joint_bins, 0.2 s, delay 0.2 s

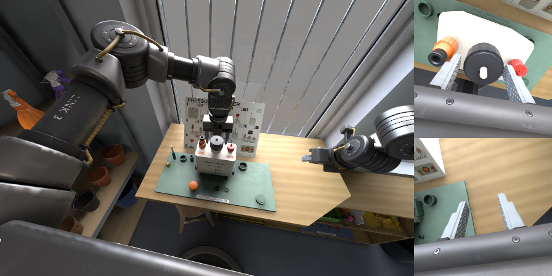R joints 113 51 -120 132 -64 -28 -15, 507 -320 233, 51 1 -86, 1 -100 0, 48. L joints 107 3 -112 86 -70 18 -2, 545 48 227, 1 0 -100, 10 -100 0, 68. Torso joints 791. Base. Camera 129 15 687, 67 12 -73, 18 -98 0

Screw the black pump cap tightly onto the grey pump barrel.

128 128 128 128 128 128 128 111 128 128 128 128 128 128 210 157 128 128 128 128
